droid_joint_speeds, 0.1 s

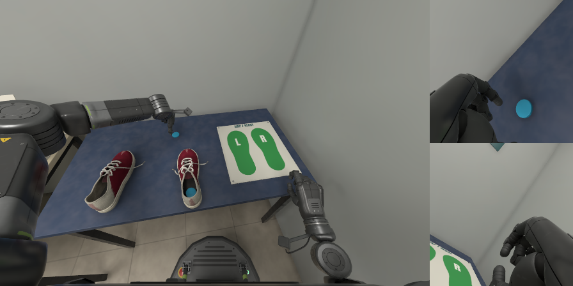R joints -42 13 8 138 -94 -5 108, 335 -266 133, 84 -1 -54, 54 0 84, 5, tips 18 32 107, 18 61 108, 6 43 74, -10 40 66, -21 39 59. L joints 96 33 -111 78 57 -56 64, 635 219 107, -1 14 -99, -100 -7 0, 38, tips 15 -10 125, 15 -83 125, 6 -43 74, -10 -40 66, -22 -39 60. Torso joints 276. Base. Head 0 46. Camera 98 0 603, 66 0 -75, 0 -100 0

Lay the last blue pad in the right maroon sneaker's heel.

[-0.01, 0.08, -0.05, -0.03, -0.07, -0.09, 0.09, 0.95, 0.000, 0.000, 0.000, 0.000, 0.000, 0.000, 0.000, 0.000, 0.000, 0.000, 0.000, 0.000, 0.000, 0.000, 0.000, 0.10, 0.37, -0.17, 0.20, 0.01, 0.10, 0.02, 0.60, 0.000, 0.000, 0.000, 0.000, 0.000, 0.000, 0.000, 0.000, 0.000, 0.000, 0.000, 0.000, 0.000, 0.000, 0.000, 0.008, 0.008, -0.071, -0.14, 0.00, 0.00]
